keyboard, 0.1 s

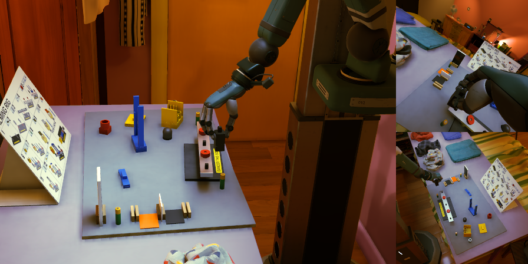R 81 687 1316, 3 98 -20, -99 0 -14, 18, tips 16 30 124, 24 64 126, 7 64 125. Base. Camera 885, 2 46 89, 100 -4 0

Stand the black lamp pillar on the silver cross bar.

> a3 f5 w4 e1 x15
